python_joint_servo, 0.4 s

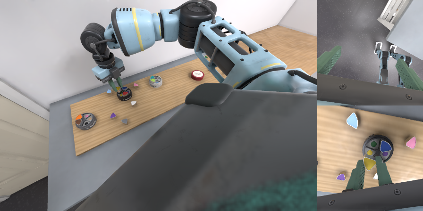R joints 130 32 -102 86 -82 84 -134, 576 -178 893, -1 -1 -100, 12 -99 1, 23. L joints 7 114 38 132 115 -85 53, 360 318 998, -1 0 -100, 0 -100 0, 110. Torso joints 359. Base. Head -46 54. Camera 181 -52 1250, 41 -42 -81, -72 -70 0
right.servo_j([2.263, 0.551, -1.783, 1.493, -1.422, 1.466, -2.342])
right.gripper.move(0.023)
left.servo_j([0.125, 1.995, 0.671, 2.296, 2.015, -1.479, 0.927])
left.gripper.move(0.110)
torso.move(0.359)
base.move(0.000, 0.000, 0.000)
head.move(-0.800, 0.949)

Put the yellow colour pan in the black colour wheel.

right.servo_j([2.233, 0.554, -1.811, 1.498, -1.445, 1.413, -2.332])
right.gripper.move(0.020)
left.servo_j([0.111, 1.990, 0.682, 2.298, 2.009, -1.483, 0.930])
torso.move(0.361)
